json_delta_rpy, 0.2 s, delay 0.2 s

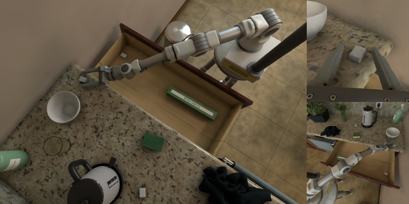R 627 697 933, 77 57 -28, 60 -80 0, 60. Camera 152 771 1758, 13 -20 -97, -83 -56 0

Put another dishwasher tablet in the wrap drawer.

{"arm": {"position": {"x": 0.6, "y": -0.5, "z": -0.9}}}
